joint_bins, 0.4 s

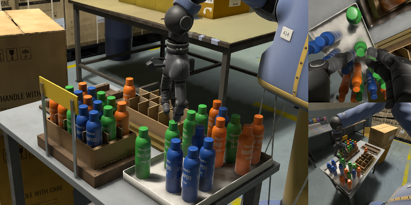R joints 121 6 -115 97 -65 28 -76, 724 126 200, 0 0 -100, -23 -97 0, 30, tips 0 -27 177, 15 26 178, -15 26 178. Torso joints 605. Base. Camera 1289 1063 706, -43 -81 -40, -89 46 3

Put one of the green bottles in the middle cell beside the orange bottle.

121 127 125 130 132 118 129 51 128 128 128 128 128 128 128 128 128 128 128 128 128
